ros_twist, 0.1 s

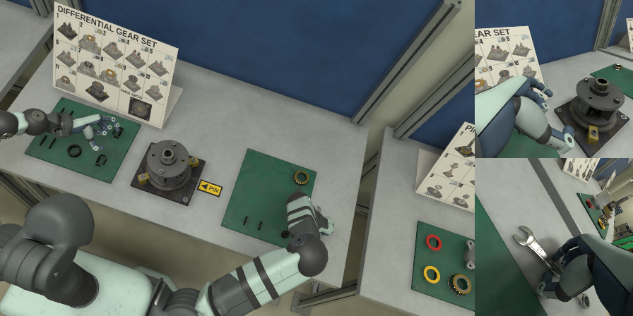R 480 -522 857, 0 0 -100, 27 -96 0, 14, tips 14 21 90, 14 58 91, 5 37 62, -8 34 55. L 454 165 1044, -13 -73 -67, -98 18 0, 39, tips 12 -4 97, 13 -75 98, 6 -36 62, -8 -34 55. Base. Camera 33 -221 2039, 45 2 -89, 31 -94 13

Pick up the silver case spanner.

right_twist: {linear: {x: 0.000, y: 0.000, z: 0.000}, angular: {x: 0.00, y: 0.00, z: 0.00}}
right_gripper: {position: 0.009}
right_thumb: {thumb_x: 0.000, thumb_y: 0.030, thumb_z: 0.000}
right_index: {index_x: 0.010, index_y: -0.031, index_z: -0.001}
right_middle: {middle_x: 0.000, middle_y: 0.000, middle_z: 0.000}
right_ring: {ring_x: 0.000, ring_y: 0.000, ring_z: 0.000}
left_twist: {linear: {x: 0.000, y: 0.000, z: 0.000}, angular: {x: 0.00, y: 0.00, z: 0.00}}
left_gripper: {position: 0.039}
left_thumb: {thumb_x: 0.000, thumb_y: 0.000, thumb_z: 0.000}
left_index: {index_x: 0.000, index_y: 0.000, index_z: 0.000}
left_middle: {middle_x: 0.000, middle_y: 0.000, middle_z: 0.000}
left_ring: {ring_x: 0.000, ring_y: 0.000, ring_z: 0.000}
cmd_vel: {linear: {x: 0.000, y: 0.000}, angular: {z: 0.00}}
